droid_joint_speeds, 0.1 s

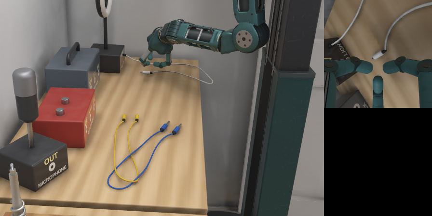R joints 36 -20 108 -53 -35 -109, 313 -256 53, 32 -38 -87, -21 86 -46, 20, tips 0 -19 136, 16 9 136, -16 9 136. Torso joints 841. Base. Camera 297 1337 649, -2 -90 -44, -100 1 3

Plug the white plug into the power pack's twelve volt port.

[-0.03, 0.01, -0.20, -0.26, 0.07, 0.31, 0.86, 0.000, 0.000, 0.000, 0.000, 0.000, 0.000, 0.000, 0.000, 0.000, 0.000, 0.000, 0.000, 0.00]
